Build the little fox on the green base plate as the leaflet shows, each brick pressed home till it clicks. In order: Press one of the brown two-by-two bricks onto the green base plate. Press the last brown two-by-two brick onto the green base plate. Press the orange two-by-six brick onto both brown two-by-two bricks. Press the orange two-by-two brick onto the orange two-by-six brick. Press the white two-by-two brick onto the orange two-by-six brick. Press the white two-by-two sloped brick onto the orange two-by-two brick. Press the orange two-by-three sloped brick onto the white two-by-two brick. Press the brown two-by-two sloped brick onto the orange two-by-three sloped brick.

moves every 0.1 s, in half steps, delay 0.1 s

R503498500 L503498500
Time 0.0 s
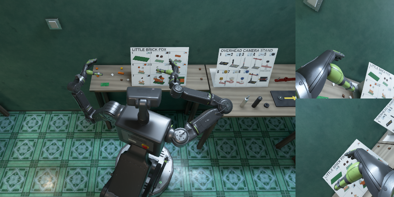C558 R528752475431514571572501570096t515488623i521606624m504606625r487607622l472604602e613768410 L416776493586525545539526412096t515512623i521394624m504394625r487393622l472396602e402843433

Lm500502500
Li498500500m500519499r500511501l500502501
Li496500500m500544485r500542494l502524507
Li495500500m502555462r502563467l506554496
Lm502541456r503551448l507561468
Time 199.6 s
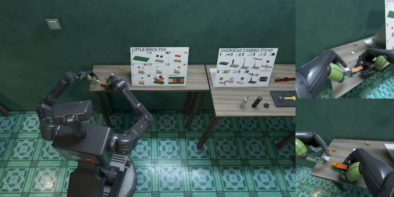C558 R423825495435576505508500600012t515528624i515565625m506543574r490540566l479539559e498825417 L404819498558581494485503401005t516469624i516442625m506455565r490457557l479459552e320819435

R527504502500488500500
R530506504502488501500
R517506501
R504508498
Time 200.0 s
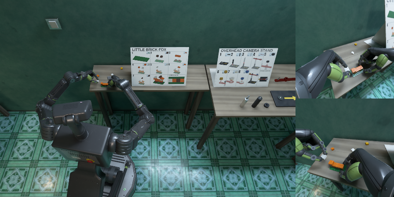C558 R427826495434576501502500600012t515528624i515565625m506543574r490540566l479539559e501825416 L404818498558581494485503401005t516469624i516442625m506455565r490457557l479459552e320819435

R500506497
R500504497
R501504498
hold
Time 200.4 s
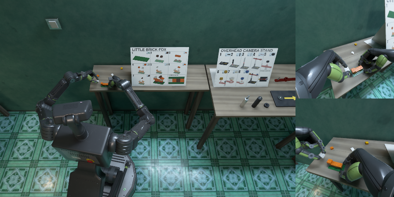C558 R427828495434575501501500600012t515528624i515565625m506543574r490540566l479539559e501825415 L404818498558581494485503401005t516469624i516442625m506455565r490457557l479459552e320819435

Lt500494498i501505498r500500501
Rt499501500
hold
hold
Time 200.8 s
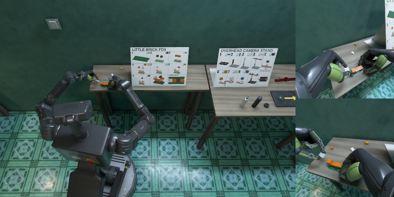C558 R427828496434575501501500600012t516528624i515565625m506543574r490540566l479539559e501825415 L404818498558581494485503401005t516469624i516442625m506455565r490458558l479459552e320819435

Rt498501501i499500501 L517500498
R500504497 L544504495502498501500
Rt498501500 L566506492503494500500
L575508492501494498500
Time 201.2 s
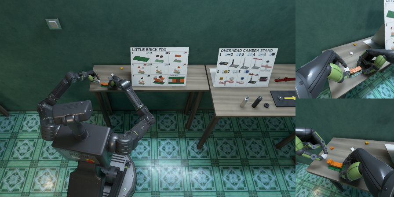C558 R427828495434575501501500600011t516528625i515565626m506543574r490540566l479539559e501825415 L408819498558581495486504401005t516469624i516442625m506455565r490458558l479459552e323820437

R500504497 L562514494500494500500
Ri500500499 L541522495500494500500
L519520495
L505510497
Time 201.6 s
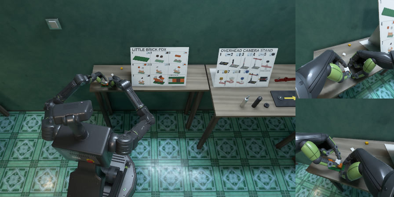C558 R427828495434575501501499600011t515528625i515565626m506543574r490540566l479539559e501826415 L421823497559581497490504401005t516469624i516442625m506455565r490458558l479459552e333823440

L501504498
Rt497500499
Lt501494499i501507499
Lt500493498i501508498m500500499r500500499
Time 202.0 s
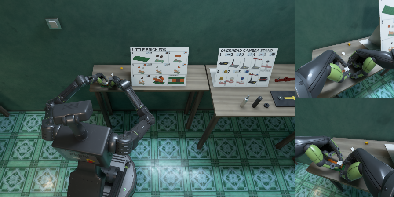C558 R427828495434575501501500600011t515529624i515566625m506543574r490540566l479539559e501826415 L422824497559581498491504401005t516468624i516441625m506455565r490458558l479459552e333824439

Lt500491498i501510497r500500498l500499499
Rt499502500i500497500 Lt500490497i501512496m500500498
Rt500506499i501493499m500500498r500500498l500500499 Lt500489497i502513496
Rm500500497r500500497l500500497 Lt500487496i502514495r500499499
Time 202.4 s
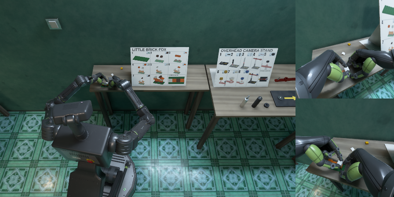C558 R427828495434575501502500600011t515529624i515565625m506543574r490540566l479539559e501826415 L422824497559581498491504401004t516468624i516442626m506455564r490458557l478458551e333824439

Rt500507499m500500497
Ri500494498m500500497r500500497l501500497
Rt500505499i500495499m500500497r500500497
Rt499501500i500498499m500500497l500501498 L501502496
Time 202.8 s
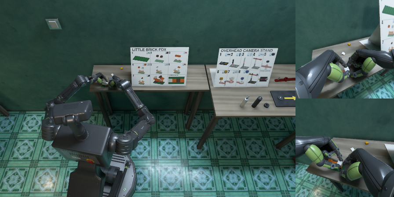C558 R427828495434575501502499600006t516532624i515563625m506544570r490540562l479539556e501826415 L422824497559581498491504401004t516468624i516442626m506455563r490457556l478458551e333824439

Rt499500500r500501499 L504500493
Rt499499500i500499500l500501500 L502500494
Rm500500501r500501501l500500501 L495502496
Rt499498500i500501500m500500502r500500502l500499502
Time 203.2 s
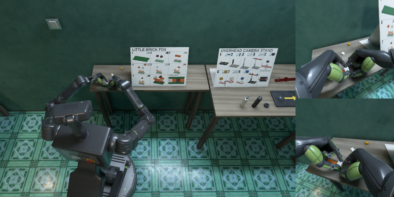C558 R427828495434575501501499600007t516532624i516563625m506544568r490541561l479540555e501826415 L422824496559581498491504401004t516467624i516442626m506455563r490457556l478458551e333824439

Rm500500503 L501500498
Rr500500502l501499502
Rt499500500i500499500m500500502 L498500499
Rt499501500i500497500
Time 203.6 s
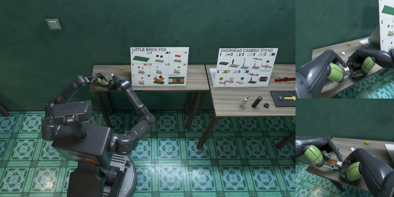C558 R427828495434575501501500600008t516531624i516564625m507543571r491541563l479539557e501826415 L422824496559581498491504401004t516468624i516442626m506455563r490457556l478458551e333824439

R501504498t499502500i500496500 L504500501
Rm500500499r499500499l500501499
Rt499499500i500499499 L497500500
Ri500500499
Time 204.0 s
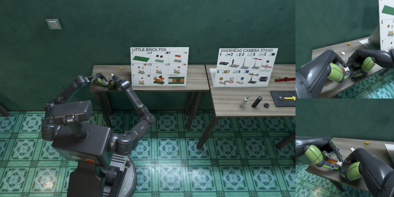C558 R427828495434575501501499600006t517532624i516563625m507543571r490541563l479540557e501826415 L422824497559581498491504401004t516468624i516442626m506455563r490457556l478458551e333824439

R500504497i499501500 L504500501
Rt498499500m500500501r500500501l500500501 L504500501
L497500500
Rt498501501i500497500 L494500501
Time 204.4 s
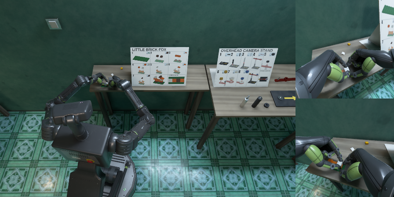C558 R427828495434575501502499600008t517531624i515564625m507543571r490541563l478540557e501826415 L422824497559581498491504401004t516468624i516443626m506455563r490457556l478458551e333824439

Ri500498500
hold
Rt499498500i500501500
Rl501499501
Rm500500501r500499501
Rt499501500i500497500
Lt499494499i501507498
L498498499t500501500i500501500
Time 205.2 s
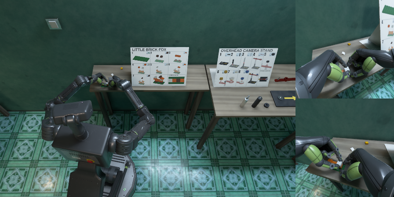C558 R427828495434575501502499600007t517531624i516564626m507543572r490540565l479539558e501826415 L421824497559581498490504401004t517468624i516442626m506455563r490457556l478458551e333824439

L500498500501498506500t500502500i500498500
Rt498497500i499501499 L501496498503498515500t500504500i500496500
L503492497503500521500
Rt498501500i500498500 L504486498502500523500
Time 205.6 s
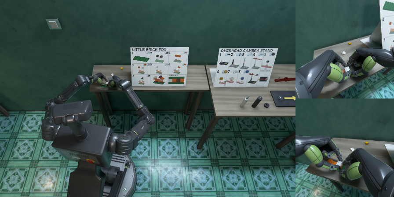C558 R427828496434575501502499600008t517531624i515564625m507543573r490540565l479539559e501826415 L421824497553585499491504400009t517472624i516440626m506455563r490457556l478458551e334823440

L504484498502498523500t499498500i499496500m500500502r500502503l501502502
L505478497502498523500t499498500m500501507r500501503l500501503
L505482497502500517500t499499500m500501505r500502507l500502506
L503490497501500508500r500500504
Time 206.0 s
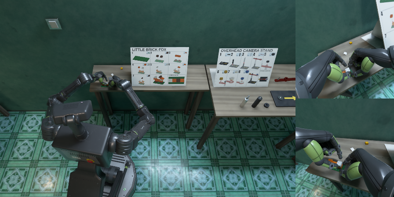C558 R427828496434575501502499600007t517532624i515564626m507543573r490540565l479539559e501826415 L421821497539592500491504400010t516471624i515435626m507456567r490458559l478460554e338817445

Lm500501504r500500504l500500503
Lr500500502l501500502
hold
L501496498t500496501i501507500m500499503r500501502l501501502
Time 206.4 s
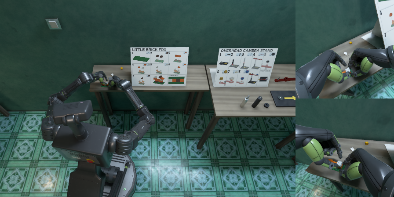C558 R427828496434575501502499600007t517532624i515564626m507543573r490540565l479539559e501826415 L421821496537593500491504400010t516471624i515435626m507458572r490459564l479461558e340816446

L503496497498502499500
Lt500495500i501507500
L501498498t499494500i500507500
Lt499494500i500506500
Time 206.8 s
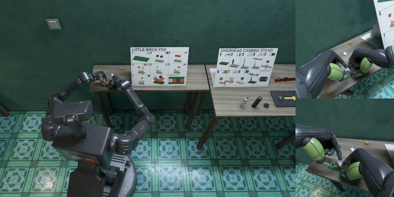C558 R427828496434575501502499600007t517532624i515564626m507543573r490540565l479539559e501826415 L422820496538593499490503401003t516467625i516442626m507457574r490460566l479461560e340815446

Lt500495500i501507499
L501502498t500494500
L500508497t500495498i501506498
L498512496t501487495i502513495m500500498r500500499l500499498
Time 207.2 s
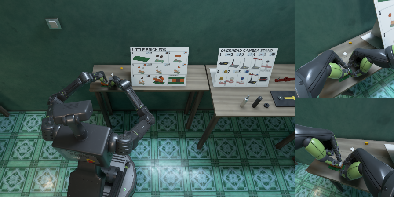C558 R427828496434575501502499600007t517532624i515564626m507543573r490540565l479539559e501826415 L422821496538593499490503401000t515461625i517448626m507456574r490460566l479461560e340816446

L498512496t502485494i503515494m500500497r500500497l501500497
L498516496t502478490i504523489m500500497
L498520496t503472487i505529485m500500497r500500497l501500497
L499524494m500500497r500500497
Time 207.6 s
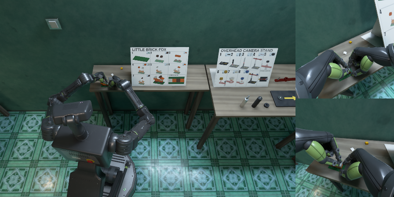C558 R427828495434575502502499600007t516532624i515564626m507543573r490540565l479539559e501826415 L422822496538592500490505401000t517459624i519449626m507456571r491460563l480461557e339817446

Rt499498500i500500499 L497530495m500500497l500500497
Rt499497500 L494532495t503473487m500500497r499500497l500500498
Lm500500497l500500498
Rt498502500i500496500 L495532496m500500497r500499497l500499498
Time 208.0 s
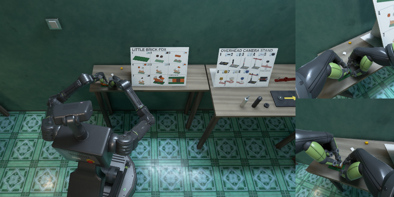C558 R427828495434575502502499600009t517531624i515565626m507543573r490540565l479539559e501826415 L422822496539592502490506401000t516459624i517449625m507456567r490460560l479461554e339818445

Lm500500497
R498506499 Lr500499498
R500504500t499500500i500498500 L495522496t502477489i504525487r499500500
R500496500t500499500i500501500 L495504496t501492495i501507496m500500504r500500503l500500503
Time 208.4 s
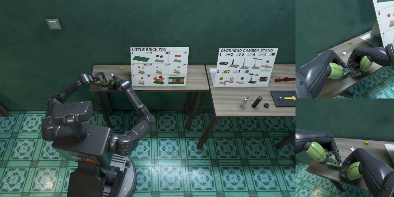C558 R427828495434575502502499600007t516532625i515564626m507543573r490540565l479539559e501826415 L422822496539592502490506401000t515459624i517449626m507456564r490459557l479460552e339818445

R501488498t500496500i500503500 L495490496t500510500i498490500m500501507r500501504l500501503
R504480498t500495500i500505500 L495482496t499516501i497480501m500502508r500501507l500501506
R511470512501506498500 L495476496505500494500i498483500m499500506
R521464538501520496500t500497500i500502499m500500501r500500501l500500501 L493476499517496483500t500509501i499491500m500500502r500500504
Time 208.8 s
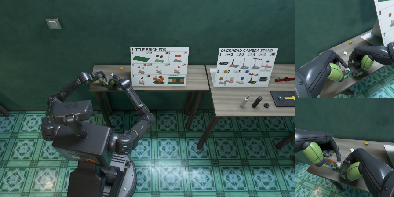C558 R428825496435576502503500600014t516527625i516569626m507543573r490540565l479539559e501824416 L421819496539592501490505401011t515472625i515433626m507458572r490460564l478461558e339816446

R523468566499530494500t499499500 L485482506525494476500m500499501l500500502
R518480591499534494500 L478490511527496473500m500499501
R511494587499534494500i499500500 L480500515527496473500r500500501
R502504557499534494500m499500501 L488508511529498475500
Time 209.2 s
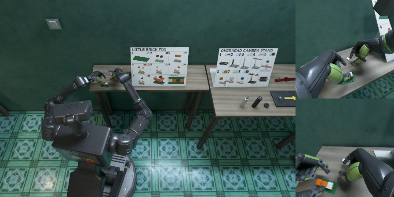C558 R432820512439578514523500597016t515526625i516569625m507543573r490540566l479539559e496818422 L418817498553583517496522403016t515475625i515432626m506457574r490460566l478461560e332821441

R498508527499536494500 L498510506530498476500
R496504507498536496500 L504510498529500477500
R496502499498534496500 L504506495523500482500
R497502497498534496500e477494509
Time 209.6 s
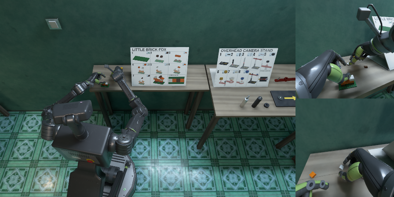C558 R432822518447580528547501588016t515526625i515569626m506543574r490540566l479539559e489816426 L418819500565568533502542409016t515475625i515432626m506457574r490460566l478461560e327831430

R497502497498526496500
R500500497500514497500
hold
R501498498
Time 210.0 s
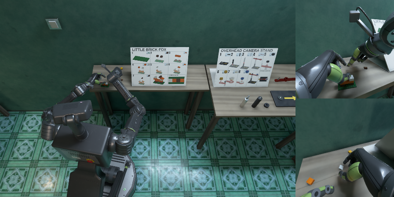C558 R432823518453581535560500580016t515526625i515569626m506543574r490540566l479539559e485815427 L418819500567566535503545411016t515475625i515432626m506457574r490460566l478461560e327834428

hold
R500502503500498500500 L501498498
R500512513500494500500
R496520517502494501500
R491522514
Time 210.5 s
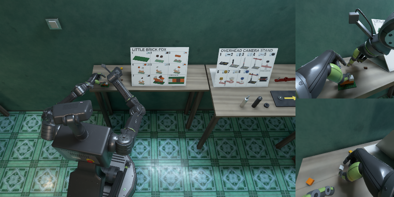C558 R432824520453581534559500581016t515526625i515569626m506543574r490540566l479539559e484815427 L418819500567566535503545411016t515475625i515432626m506457574r490460566l478461560e327834428

R491516508
R496508502
hold
R503500497
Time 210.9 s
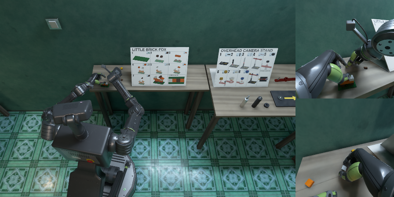C558 R430828522452581534558500582016t515526625i515569626m506543574r490540566l479539559e482816427 L418819500567566535503544410016t515475625i515432626m506457574r490460566l478461560e327834428

R501502498t499499500
hold
Ri500499500
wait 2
Rt499505500i500494500
hold
Rt499506500i500494500
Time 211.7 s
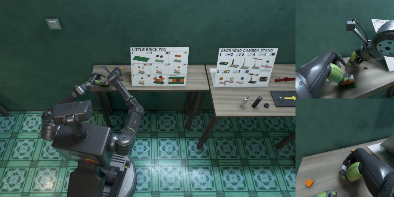C558 R430828522452581534558500582013t516527625i515566626m506543574r490540566l479539559e482816427 L418819500567566535503545410016t515475625i515432626m506457574r490460566l478461560e327834428

Rt499506500i500494500
Rt499506500i501494500
Rt499506500i501493500
Rt499503499i501497499
